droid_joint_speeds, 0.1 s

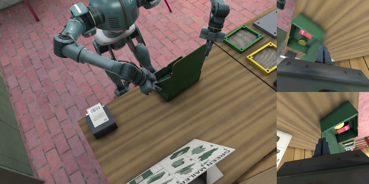R joints 115 29 -121 76 -39 49 -43, 592 -80 155, 20 57 -80, -94 34 1, 2. L joints 109 52 -102 85 -66 69 -28, 562 233 170, 24 -40 -88, 85 53 0, 2. Torso joints 309. Base. Camera 1036 -368 957, -50 21 -84, 51 85 -9

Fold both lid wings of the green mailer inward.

[0.98, -0.55, -1.10, 0.95, -0.39, -1.23, 2.29, 1.00, 0.40, 0.02, -0.35, 0.77, -0.78, -0.26, 2.25, 1.00, -0.002, 0.000, 0.000, 0.00]
